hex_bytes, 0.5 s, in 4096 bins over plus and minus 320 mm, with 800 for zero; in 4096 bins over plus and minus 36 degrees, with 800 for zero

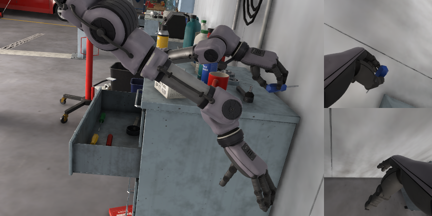R 264 455 642, 0 100 0, 85 0 -53, 96, tips 15 -12 123, 26 105 124, 5 106 125, -16 106 122, -40 102 103. L 384 249 928, 58 80 13, -72 43 55, 20, tips 15 -29 124, 22 -64 125, 5 -65 124, -12 -43 56, -28 -40 51. Base. Camera 739, 4 37 93, 99 -11 0

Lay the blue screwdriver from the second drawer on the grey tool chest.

80080080080080080000080080080080080080080080080080080080080080080068386394249D57866EF0C800800800800800800800800800800800800800800800800800800
